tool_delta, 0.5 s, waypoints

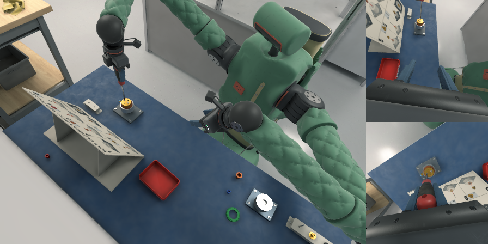R -200 665 664, 0 100 0, 62 0 -79, 32. L 113 630 449, -45 75 49, 73 0 68, 58. Base. Camera 900, 7 82 56, 100 -8 0

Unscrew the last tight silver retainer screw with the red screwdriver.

R499501499500499625468 L500500500500500500500 B500500500
